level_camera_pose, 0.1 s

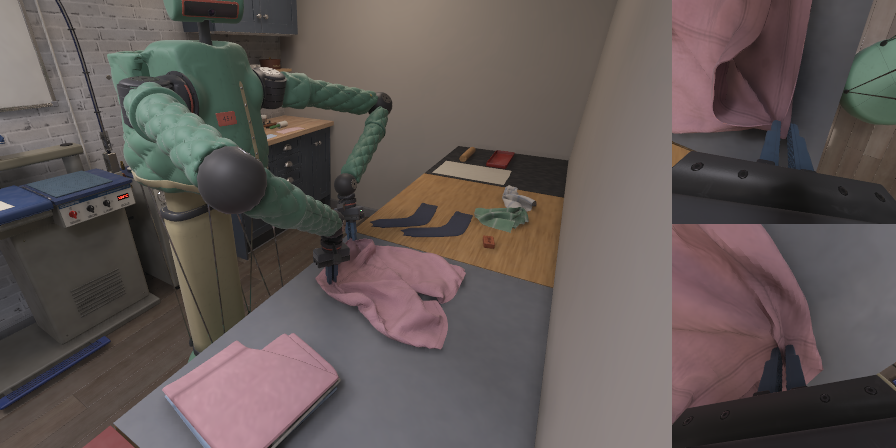R -14 694 969, 0 100 0, -90 0 -43, 7. L 63 672 1221, 13 95 -28, -83 26 50, 11. Base. Camera 709, 0 45 89, 100 0 0
R496674492500600500410500457007 L516668555513595472417526550011 B500500500

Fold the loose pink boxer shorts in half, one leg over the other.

L516668556513595472417526550005
